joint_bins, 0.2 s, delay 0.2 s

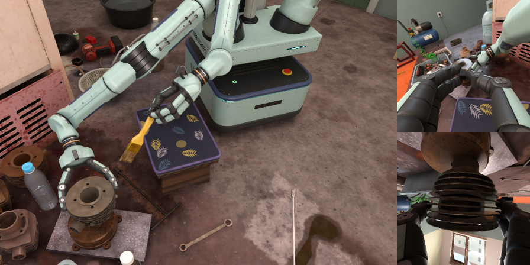R joints 55 85 -59 46 95 105 105, 514 -808 189, 90 15 -41, -17 99 -1, 144, tips 0 -85 177, 15 80 179, -15 82 179. L joints -83 85 -35 86 144 48 -72, 418 -548 403, 27 -88 -39, -96 -21 -20, 5, tips 0 14 176, 15 -14 178, -15 -14 178. Torso joints 7. Camera 1142 -688 1090, -64 26 -73, 33 94 4

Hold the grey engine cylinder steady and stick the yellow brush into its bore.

120 127 126 150 131 140 101 216 128 128 128 128 128 128 128 128 128 128 128 128 128 128 128 128 0 128 128 128 128 128 128 128 128 128 128
